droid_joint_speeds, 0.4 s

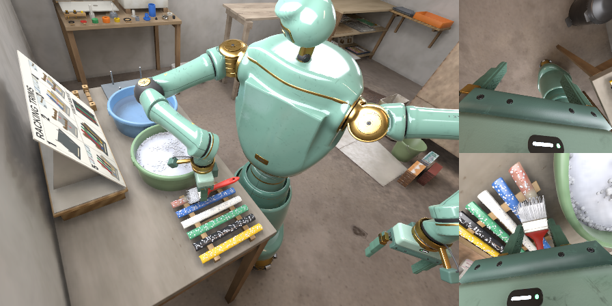R joints 84 28 -85 112 -139 111 85, 420 -71 846, -5 4 -100, -61 -79 0, 50. L joints 42 120 -47 130 124 -76 59, 300 470 936, 1 0 -100, 34 -94 0, 110. Torso joints 255. Base. Camera 815 214 1520, -62 -34 -70, -60 79 15

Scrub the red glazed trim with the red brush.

[-0.12, -0.24, -0.10, 0.54, -0.25, 0.19, 0.67, 0.64, 0.00, 0.00, 0.01, 0.00, 0.00, 0.00, 0.01, 0.00, 0.000, 0.000, 0.000, 0.000]
